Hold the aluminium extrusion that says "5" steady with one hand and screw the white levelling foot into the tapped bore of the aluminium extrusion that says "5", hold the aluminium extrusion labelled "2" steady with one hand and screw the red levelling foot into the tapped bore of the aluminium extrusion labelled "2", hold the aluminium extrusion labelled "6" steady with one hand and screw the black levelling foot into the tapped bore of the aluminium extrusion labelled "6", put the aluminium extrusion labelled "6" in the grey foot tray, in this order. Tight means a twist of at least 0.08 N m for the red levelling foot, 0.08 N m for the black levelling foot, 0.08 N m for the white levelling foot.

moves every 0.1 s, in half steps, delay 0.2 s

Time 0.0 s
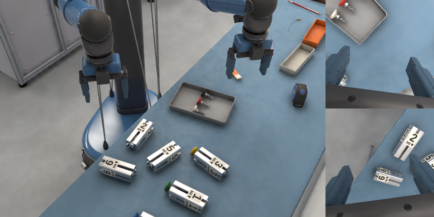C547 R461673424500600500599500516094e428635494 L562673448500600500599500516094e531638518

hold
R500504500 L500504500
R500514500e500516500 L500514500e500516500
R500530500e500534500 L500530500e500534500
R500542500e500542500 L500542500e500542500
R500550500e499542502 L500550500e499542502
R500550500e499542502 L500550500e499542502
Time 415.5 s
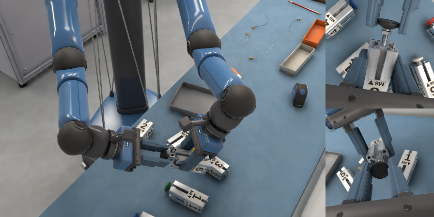C547 R502680377586549513499527404029e432662447 L512688379450586492484500599040e530656461

R502498501577546513500
R502498501535522507500
R499498502508506502500
hold
hold
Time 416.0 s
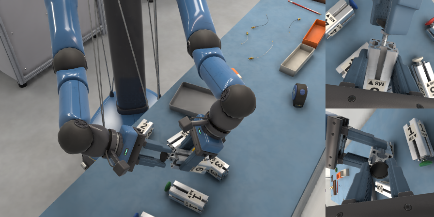C547 R502680377586550512464576446029e433662447 L512688379450586492484500599040e530656461

R500498500498500499506
hold
R502498501500500500500
hold
R499498502
hold
R499500502478486495500
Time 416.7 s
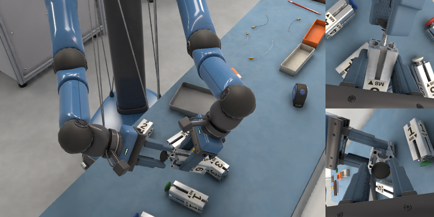C547 R502680377586550512464576446035e433663447 L512688379450587492484499599040e530656461

R499500502438462490500
R499498502408446486500
R499498502400440484500
R500498500400440484500
R500498500400440484500
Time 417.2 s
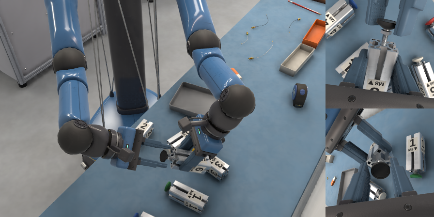C547 R502680378586550513485548413035e433662447 L512688379451587492484500599040e530656461

R499500502400440484500
R501500503403440483500
R499498502401440482500
R499498502400442484500
R499500502400442484500
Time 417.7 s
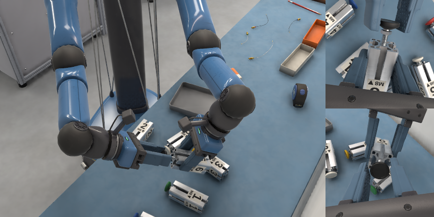C547 R502680378585550515536465413035e433659446 L512688379451587492484500599040e530656461

R501500503400440484500
R499500502400440484500
R500500500400440484500
R500500500400440484500
R500498500400440484500
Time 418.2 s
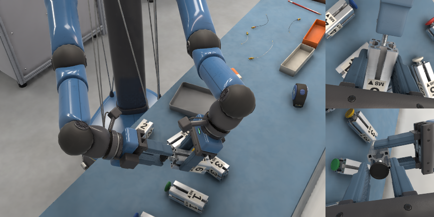C547 R502680378584551515549414517035e433659446 L512688379451587492484500599040e530656461

R499500502402442485500
R499498502400442484500
R500498500400440484500
R500500500400440484500
R500500500400440484500
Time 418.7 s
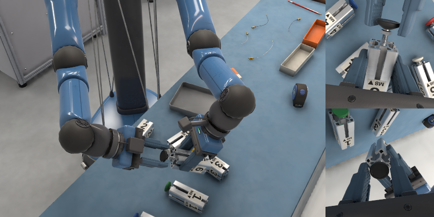C547 R502680378584553514504470595035e433661446 L512688379451587492484500599040e530656461

R500500500402442485500
R500496500401442482500
R499498502400440484500
R499498502400440484500
R502498501400440484500
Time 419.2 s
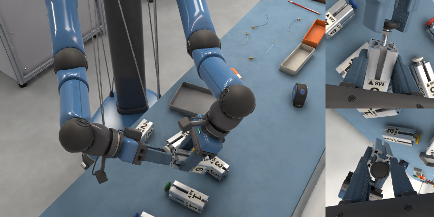C547 R502680377585552512455559566035e433663447 L512688379451587492484500599040e530656461

R500500500423454487500
R499500502464478495500
R499498502
hold
hold
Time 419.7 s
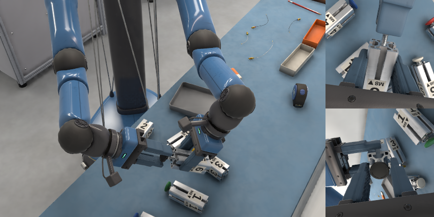C547 R502680377585551512451586487035e433663447 L512688379451587492484500599040e530656461

R500500500500500500491
hold
R499498502
hold
hold
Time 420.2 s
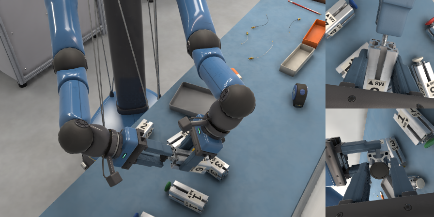C547 R502680377585551512451586487035e433663447 L512688379451587492484500599040e530656461

hold
R501498503523514503500
R499498502562538510500
R499498502590552513500
R500498500598558515500
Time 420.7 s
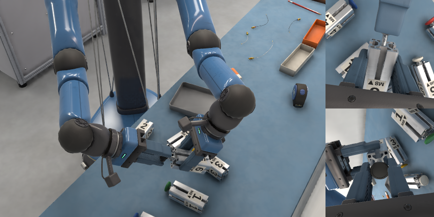C547 R502680377585551512448585504029e433663447 L512688379451587493484500599040e530656461

R499498502600558516500
R501498503600558516500
R501498503600558516500
R499498502600560516500
R499498502600560516500
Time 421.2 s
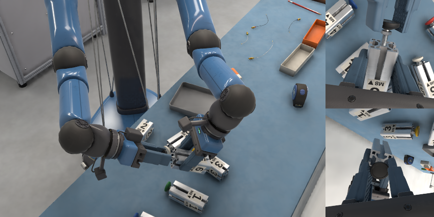C547 R502680378584552514467529590029e433661446 L512688379450587492484500599040e530656461

R500498500598558515500
R502498501599558518500
R502498501599558518500
R501498503600560516500
R499498502600560516500
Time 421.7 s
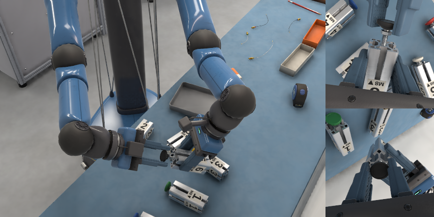C547 R502680378584551516522440577029e433658446 L512688379450586492484500599040e530656461

R500498500600558516500
R500498500599558518500
R500498500599558518500
R502498501599560518500
R500498500599560518500
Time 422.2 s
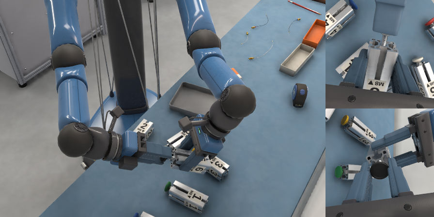C547 R502680378585549516551415488029e433658446 L512688379450586492484500599040e530656461

R500498500600558516500
R500498500600558516500
R499498502600560516500
R499498502600560516500
R500498500600558516500
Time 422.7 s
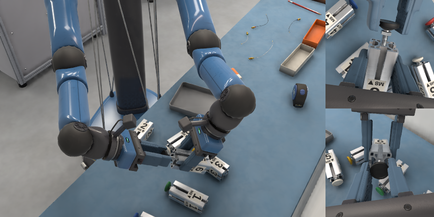C547 R503680377586549514528479406029e433660446 L512688379450586492484499599040e530656461

R500498500600558516500
R502498501599558518500
R500500500577546513500
R500498500536522505500
R499498502508506502500
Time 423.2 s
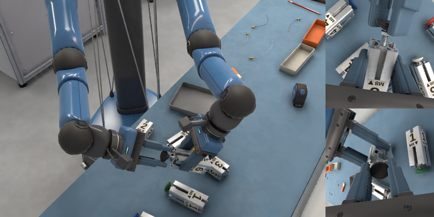C547 R503680377586550513468571437029e433662447 L512688379450586492484500599040e530656461

hold
hold
R500500500500500500506
hold
R499498502
